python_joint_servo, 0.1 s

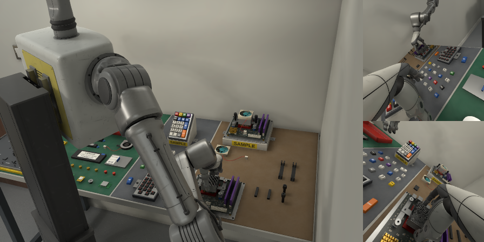R joints -11 50 -46 134 1 -55 36, 364 -216 58, 2 0 -100, 89 46 2, 44, tips 12 8 134, 16 91 135, 7 47 72, -11 45 65. L joints 27 72 -65 139 58 -42 -11, 378 192 133, 0 0 -100, -14 99 0, 104, tips 9 10 133, 25 -112 135, 7 -113 135, -11 -113 131. Torso joints 907. Base. Camera -307 -903 880, 54 67 -51, 75 -66 -7
right.servo_j([-0.186, 0.866, -0.802, 2.331, 0.021, -0.962, 0.637])
right.gripper.move(0.044)
right.move_thumb(0.012, 0.008, 0.134)
right.move_index(0.016, 0.091, 0.135)
right.move_middle(0.007, 0.047, 0.072)
right.move_ring(-0.011, 0.045, 0.065)
left.servo_j([0.474, 1.253, -1.130, 2.430, 1.011, -0.728, -0.200])
left.gripper.move(0.104)
left.move_thumb(0.009, 0.010, 0.133)
left.move_index(0.025, -0.112, 0.135)
left.move_middle(0.007, -0.113, 0.135)
left.move_ring(-0.011, -0.113, 0.131)
torso.move(0.907)
base.move(0.000, 0.000, 0.000)

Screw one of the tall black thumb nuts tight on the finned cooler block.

right.servo_j([-0.181, 0.875, -0.799, 2.350, 0.030, -0.977, 0.639])
right.gripper.move(0.043)
right.move_thumb(0.012, 0.010, 0.134)
right.move_index(0.016, 0.092, 0.135)
right.move_middle(0.007, 0.048, 0.079)
right.move_ring(-0.011, 0.044, 0.070)
